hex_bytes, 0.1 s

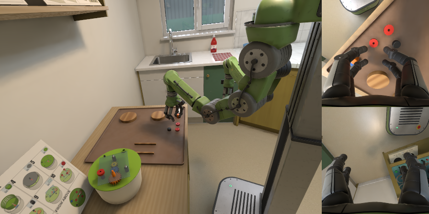R 423 613 1131, 0 100 0, -46 0 -89, 126, tips 18 -74 147, 18 74 147, -18 74 147, -18 -74 147. L 16 584 897, 0 100 -1, -77 -1 -64, 36, tips 18 26 147, 18 -26 147, -18 -26 147, -18 26 147. Base. Camera 647, -6 49 87, 99 12 0

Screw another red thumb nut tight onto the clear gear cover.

8008008008008008000008008008008008008008008008008008008008007F482D800800800B73800800800800800800800800800800800800800800800
